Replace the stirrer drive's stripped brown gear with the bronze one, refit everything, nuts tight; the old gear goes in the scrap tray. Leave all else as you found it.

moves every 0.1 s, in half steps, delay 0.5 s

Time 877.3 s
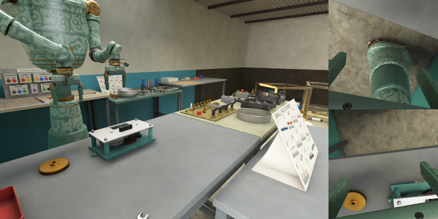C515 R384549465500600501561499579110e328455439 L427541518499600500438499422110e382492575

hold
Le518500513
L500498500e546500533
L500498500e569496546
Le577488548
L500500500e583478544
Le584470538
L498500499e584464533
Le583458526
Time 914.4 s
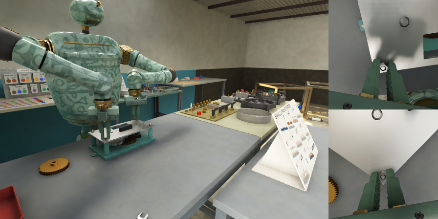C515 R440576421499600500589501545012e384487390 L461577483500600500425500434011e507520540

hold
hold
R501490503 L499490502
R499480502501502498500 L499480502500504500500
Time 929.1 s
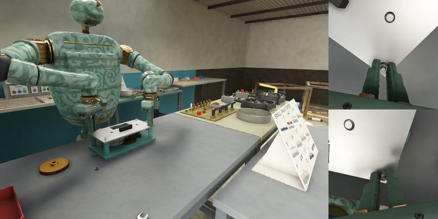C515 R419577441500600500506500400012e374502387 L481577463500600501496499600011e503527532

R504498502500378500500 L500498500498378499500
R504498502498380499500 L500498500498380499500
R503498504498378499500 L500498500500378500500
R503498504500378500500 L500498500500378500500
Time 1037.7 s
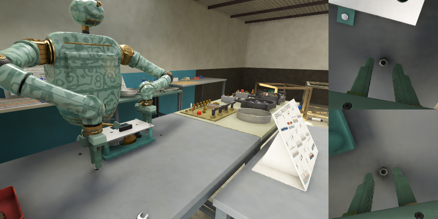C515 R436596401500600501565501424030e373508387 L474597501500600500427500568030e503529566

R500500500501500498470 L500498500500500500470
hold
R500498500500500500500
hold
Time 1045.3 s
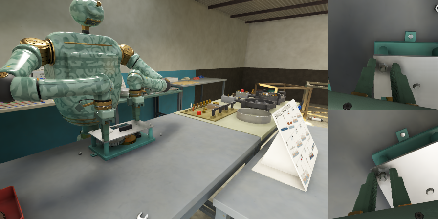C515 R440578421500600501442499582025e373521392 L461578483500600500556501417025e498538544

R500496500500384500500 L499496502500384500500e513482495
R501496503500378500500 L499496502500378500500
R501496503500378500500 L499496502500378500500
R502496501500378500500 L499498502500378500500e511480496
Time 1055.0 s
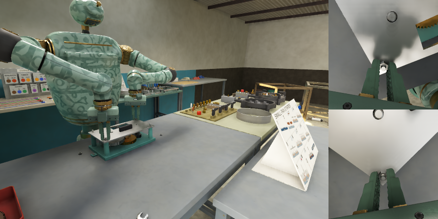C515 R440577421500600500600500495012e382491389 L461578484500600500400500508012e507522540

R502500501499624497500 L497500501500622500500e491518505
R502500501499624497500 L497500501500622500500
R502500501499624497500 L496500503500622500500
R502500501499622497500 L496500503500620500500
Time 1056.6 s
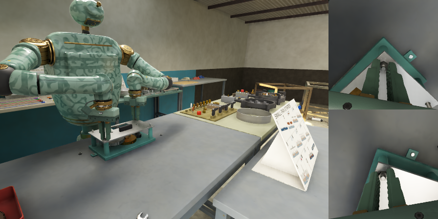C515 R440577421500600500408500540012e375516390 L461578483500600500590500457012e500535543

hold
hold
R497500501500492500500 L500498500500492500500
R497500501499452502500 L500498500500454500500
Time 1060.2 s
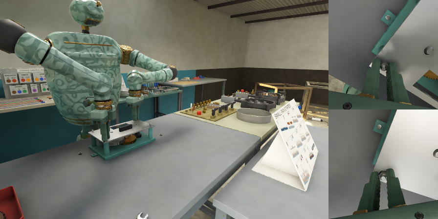C515 R440577421500600500515500599012e386483391 L461578484500600500466500406012e508518539

R499500502500616500500 L501500503500616500500
R499500502500618500500 L499500502498618499500e496514505
R501500503500618500500 L500500500498614499500
R501500503501618498500 L500500500501614498500
R501500503501618498500 L500500500501614498500e494516504
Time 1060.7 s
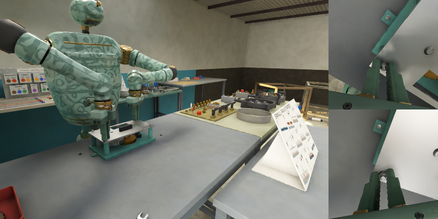C515 R440577421500600500536500593012e385485390 L461578484500600500449500414012e508519539

R501500503501616498500 L500500500498614499500
R501500503501618498500 L499500502498614499500
R503500504501618498500 L499500502498614499500
R503500504501618498500 L497500501498614499500e494516504
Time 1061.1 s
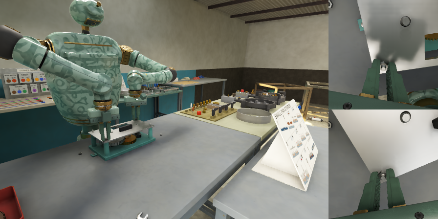C515 R440577421500600500594500534012e383490389 L461578484499600500402499481012e507521540

R503500504499618497500 L497500501498614499500
R503500504499618497500 L497500501500614500500
R504500502499618497500 L497500501500614500500e490518506
R502500501499618497500 L496500503500614500500
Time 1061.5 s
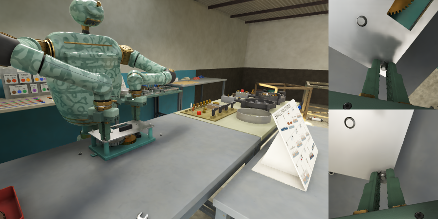C515 R440577421499600500583501444012e381495388 L461578484500600501425499566012e506524541

R502500501499616497500 L496500503500614500500
R502500501499618497500 L498500504500616500500
R502500501498614499500 L498500504500612500500e491518505
R499498502500462500500 L499500502500464500500
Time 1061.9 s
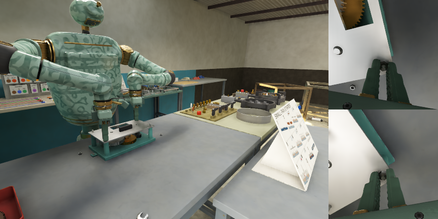C515 R440577421499600500522501403012e379500388 L461578484500600500488500599012e505527541

hold
hold
hold
hold
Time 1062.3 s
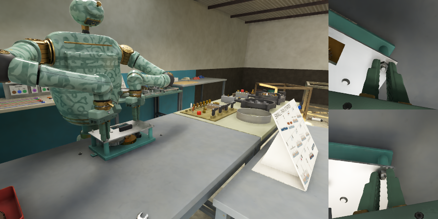C515 R440577421500600500443500418012e377506388 L461578483500600500564500577012e503530542

R499498502500500500516 L499498502500498500516
R499496502 L499496502
R500482500 L499482502
R498468499500496500503 L502470501500496500503
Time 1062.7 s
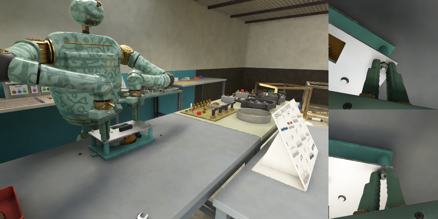C515 R440577421500600500467500406011e377504388 L461578483500600500542500591011e504529542

R485462504500484500500 L514464498500484500500
R468468507500468500500 L529470499502468501500
R440482514500438500500 L559486497502438501500
R416500518499414502500 L584506496500412500500
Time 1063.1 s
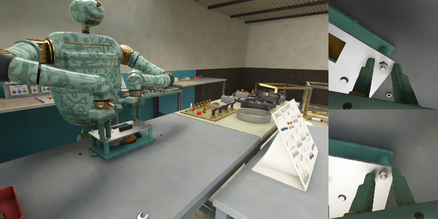C515 R440576421500600500467500406027e377503388 L461577484500600500542500591027e504528542

R399524521499396502500 L600526494500396500500
R398548523499394502500 L603542493498392499500e496508540
R411570520502408501500 L594562494498400499500
R433580515502432501500 L577574497500418500500
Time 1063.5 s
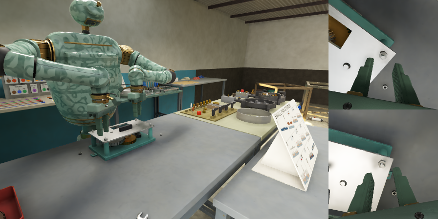C515 R433570422500600500491500400030e372498386 L467571483500600501518499598030e508521543

R461570508501460503500 L549568499501450498500
R482552505500482500500 L522552500499476497500
R495526502 L504528500
R497508501500500500500 L500510500
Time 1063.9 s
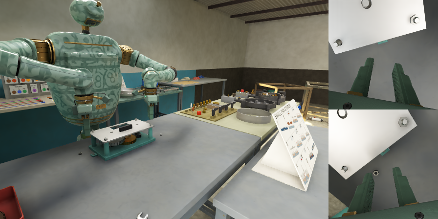C515 R415577426500600499553499415030e361498384 L486578481500600500453500589030e508522551

hold
L497500501500500500500
hold
hold
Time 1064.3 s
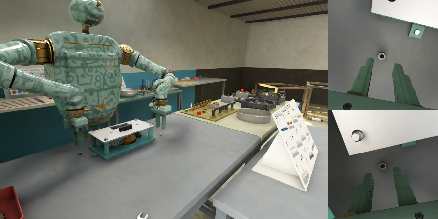C515 R408590428500600500573500431030e359503385 L495590481500600500427500569030e506526552

R500510500500508500500 L501508498500510500500
R500520500500516500500 L501518498500520500500
R499528502500524500500 L501526498500526500500
R499528502498528499500 L501528498500528500500
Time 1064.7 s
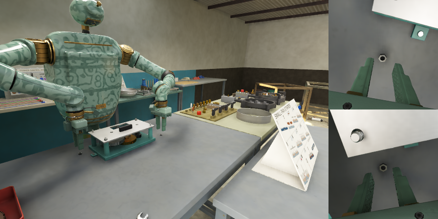C515 R408590428500600500573500431030e359503385 L495591481500600500427500569030e505527553

R499526502500520500500 L500526500500520500500
R500518500 L498518499
R500510500 L498510499500502500500
hold
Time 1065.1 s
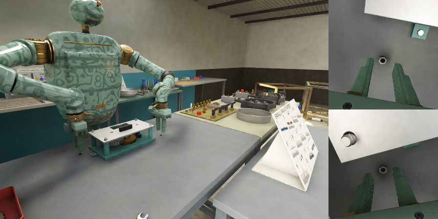C515 R408594428500600500565500424030e360506385 L495594481500600500436500577030e505528552

hold
R499498502498500499470 L499498502500500500470
hold
hold
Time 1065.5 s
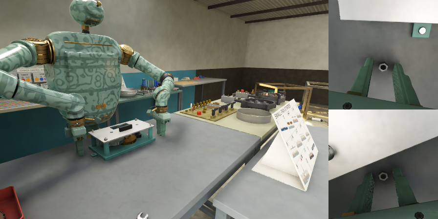C515 R408598428500600500558501419030e360509386 L495598480500600500443500582030e503530551

hold
hold
hold
R500488500 L500488500
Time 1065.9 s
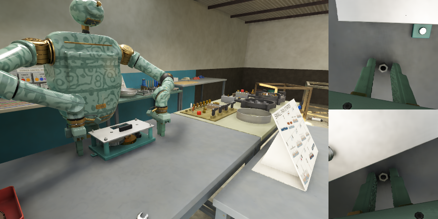C515 R408598428500600500558500419012e360509386 L495598481500600500444499583012e503530552

R500472500500498500500 L500472500500496500500
R501442503500486500500 L495448496500480500500
R505418509502468501500 L490428489500460500500
R511410514502436501500e519430493 L484422482500430500500
R516418518499408502500e537424497 L481430475500406500500
R517434521499394502500e541428502 L478442472499394502500
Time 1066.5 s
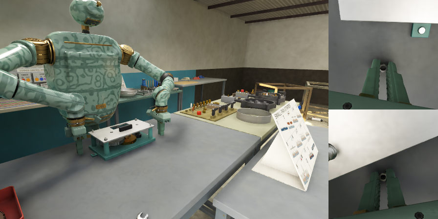C515 R408594428500600500560500420011e359508385 L495595481500600500441500581011e504529552

R517448524501390503500 L479452470499392502500
R517460524502388501500 L478458472499390502500
R517470524500386500500 L476464471500388500500
R518476522500388500500 L478470472500388500500
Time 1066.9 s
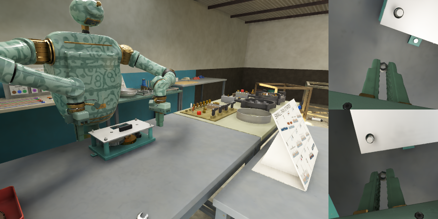C515 R411577431500600499592499460011e362494384 L491579476500600500408500539011e508522548

R518482522500388500500 L479474470499390502500
R518488522500388500500 L478478472499392502500
R517494524500392500500 L478484472499396502500
R514502518500414500500 L483496479499418502500e497490474
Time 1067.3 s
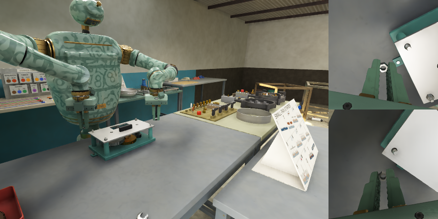C515 R414569436500600500592500539011e371483386 L487571470500600500408500461011e510514540

R510508511500442500500 L489506486500446500500e495504482
R504506506500468500500 L494506495500472500500e497504492
L496500498500490500500
hold
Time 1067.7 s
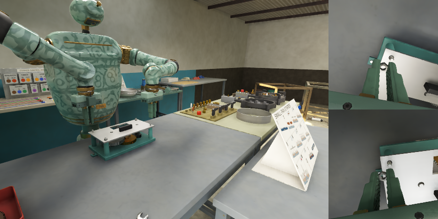C515 R418567440500600500539500592011e380475390 L482567464500600500459500409011e510507532

hold
R500510500 L502510501
R498520499 L502520501
R498526499 L501526503
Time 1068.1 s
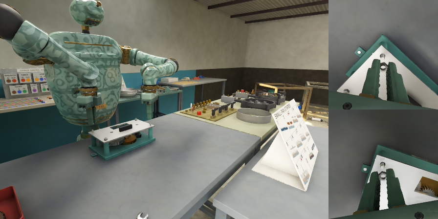C515 R419568441500600500519500598011e384473391 L482568463500600500476500403011e509507530

R498526499 L499526502
R498522499 L499522502
R498516499 L499518502
R500510500 L499510502
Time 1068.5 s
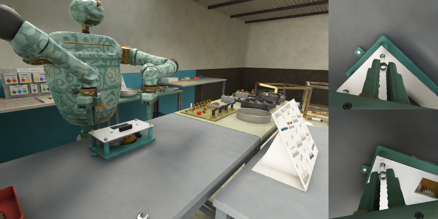C515 R419570441500600500520500598011e384475391 L482570463500600500476500403011e509509530

hold
hold
hold
R498504499 L500504500
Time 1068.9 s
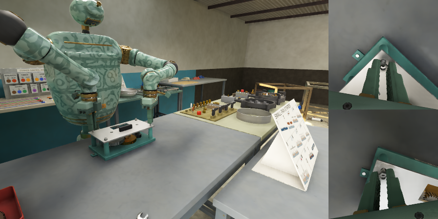C515 R419575441500600500520500598011e385478391 L482576463500600500476500403011e508512530

R498510499500506500500 L500510500500506500500
R499510502500546500500 L500510500500546500500
R499504502500590500500 L500504500500590500500
R497502501500612500500 L499502502500612500500
R497502501500616500500 L499502502500616500500
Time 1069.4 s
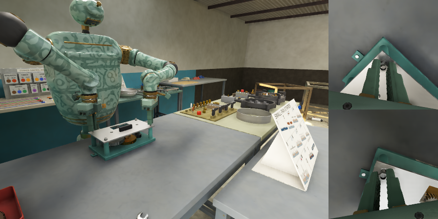C515 R419576441500600500520500598011e386479391 L482576463500600500476500403011e508512531

R497502501500618500500 L499502502500618500500e494522504
R497502501500620500500 L501502503500618500500
R497502501500618500500 L501502503498618499500
R497502501500618500500 L501502503498618499500
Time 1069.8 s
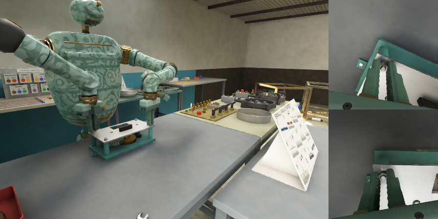C515 R419577441500600500574500568011e383485389 L482577463500600500424500435011e507514531

R497502501500618500500 L501502503500618500500
R497502501501618498500 L501502503501618498500e492520503
R497502501501618498500 L502502501501618498500
R498502499500620500500 L502502501500620500500
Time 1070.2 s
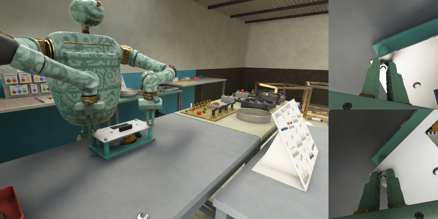C515 R419577441500600500599500490011e378494387 L482577463500600500401500514011e506518531

R498502499500618500500 L504502502500618500500
R498502499499620497500 L504502502501620498500
R498502499498618499500 L504502502501618498500e491522505
R498502499498618499500 L504502502501618498500
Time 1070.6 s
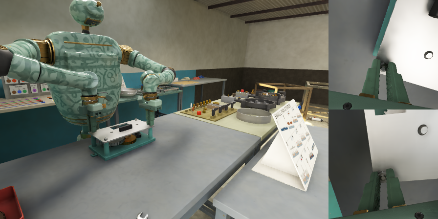C515 R419577441500600500559500419011e374502387 L481577463499600500444499583011e505521532

R498502499498618499500 L504502502499618497500
R498502499498620499500 L502502501498618499500
R498502499498618499500 L502502501500618500500
R498502499498618499500e490524506 L502502501498618499500e489522504
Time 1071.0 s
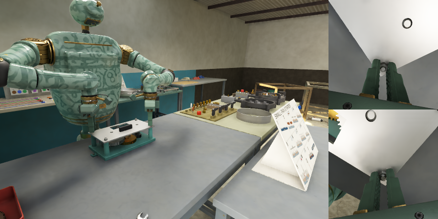C515 R419577441500600500479500402011e370511388 L481577463499600500526500597011e504525532

R498502499498620499500e496510503 L503502499498620499500
R496502498498618499500e496506503 L503502499500618500500
R496502498498620499500e496506503 L502502501498618499500
R496502498498610499500e500500500 L502502501498608499500
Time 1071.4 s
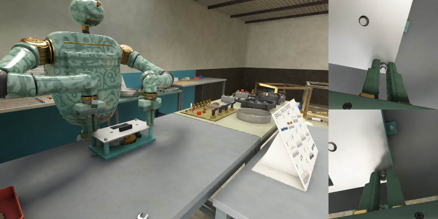C515 R419577441500600501418500442011e367519390 L481577463499600501584500554011e502527533

R496502498497572501500 L502502501500572500500
R496502498497528501514 L502502501500530500513
hold
hold
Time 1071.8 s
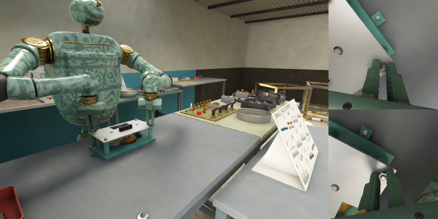C515 R419577441500600501406500533011e366521390 L481577463500600500593500464011e500531533

R500500500500500500500
R499500502500492500500 L500498500500492500500
R500498500500452500500 L500498500500452500500
R502496501500408500500e517462488 L498498499500408500500
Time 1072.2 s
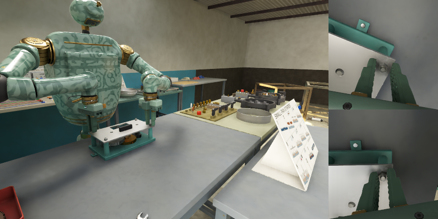C515 R419577441500600500415500552025e366521390 L482578463499600500583501444024e499533533

R502496501500384500500 L497498501500384500500
R501498503500378500500 L497498501500378500500
R499498502500380500500 L500496500500380500500e507484499
R499496502500380500500 L500498500500380500500
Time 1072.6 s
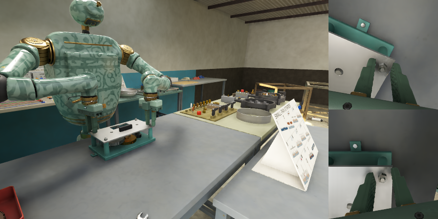C515 R419577441500600500409500540025e367520390 L482578463499600500590501456024e500532533

R500496500499380502500 L500498500500380500500
R500498500499378502500 L499500502500378500500
R500500500502378501500 L499498502500378500500
R499498502502380501500 L497498501500380500500e505488498
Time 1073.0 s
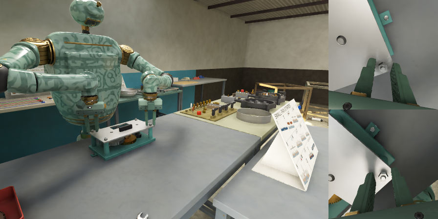C515 R419577441500600500414500448025e370511388 L482577463500600500588500548024e502528533

R500498500500382500500 L498498499500380500500
R500498500500380500500e524454505 L498500499500380500500
R500500500500378500500 L500500500500378500500
R499498502500380500500 L500498500500380500500
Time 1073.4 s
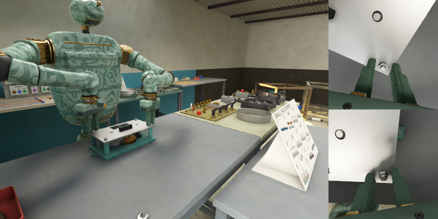C515 R419577441500600500485500401025e374503387 L482577463500600500520500598024e504524533

R499498502500380500500 L499498502500380500500
R500498500499380502500 L499498502499380502500
R500500500499382502500 L499500502499380502500e504488500
R502498501500380500500 L500500500500378500500
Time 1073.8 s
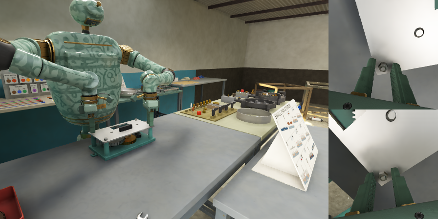C515 R419577441500600500566500425025e379493387 L481577463500600500437500578024e505522532

R499498502500380500500 L500498500500380500500
R498498499499378502500e518472513 L500498500500378500500
R500500500499380502500e505490503 L499500502499380502500
R500500500500380500500e498502499 L498498499500380500500
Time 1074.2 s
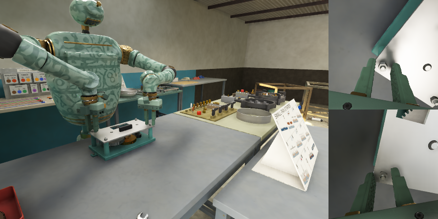C515 R419577441500600500600500502025e384485389 L482577463500600500400500502024e506518532

R499500502500380500500e502498501 L497498501500380500500
R499498502499386502475e504498502 L498498499500386500476
R499498502499426502500 L499500502499426502500
R500498500500472500500 L500500500499472502500
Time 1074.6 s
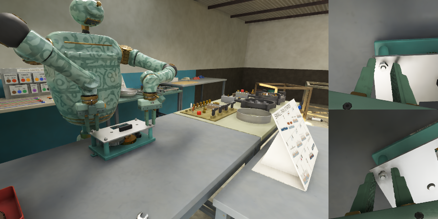C515 R419577441500600500563500578025e387479392 L482577463500600500434500425024e507514531

hold
hold
hold
hold
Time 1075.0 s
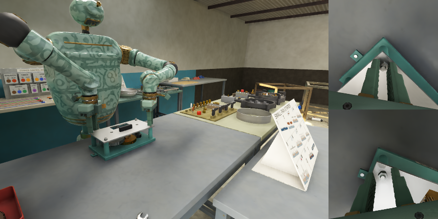C515 R419577441500600500503500600012e387479392 L482577463500600500493500400012e508511530

hold
R501500503
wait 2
R501500503500548500500 L500500500498548499500
R501500503501596498500 L500500500498596499500
